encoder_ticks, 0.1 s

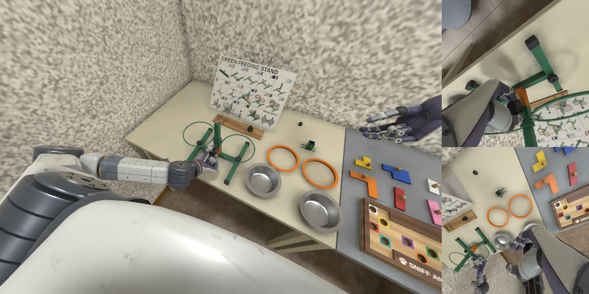R joints 76 47 -55 75 108 -106 103, 560 -225 1185, -32 88 -34, 12 -32 -94, 32, tips 15 23 124, 24 70 126, 7 70 125, -10 40 66, -21 39 60. L joints 17 63 -66 132 -14 -55 -87, 453 219 945, 100 -5 -1, 2 21 98, 13, tips 14 -30 124, 23 -58 124, 6 -57 123, -10 -43 56, -22 -42 51. Torso joints 791. Base. Head 24 54. Camera 117 30 1493, 54 24 -81, 41 -91 0
2914,2582,1420,2898,3276,838,3220,32,15,23,124,24,70,126,7,70,125,-10,40,66,-21,39,60,2240,2762,1303,3550,1889,1417,1053,13,14,-30,124,23,-58,124,6,-57,123,-10,-43,56,-22,-42,51,791,0,0,2048,2324,2659

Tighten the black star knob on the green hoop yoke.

2914,2582,1420,2898,3276,838,3220,32,15,23,124,24,71,126,7,70,125,-10,40,66,-21,39,60,2233,2766,1308,3549,1883,1433,1071,36,15,-16,124,23,-73,125,6,-75,124,-10,-41,60,-22,-40,55,791,0,0,2048,2324,2659
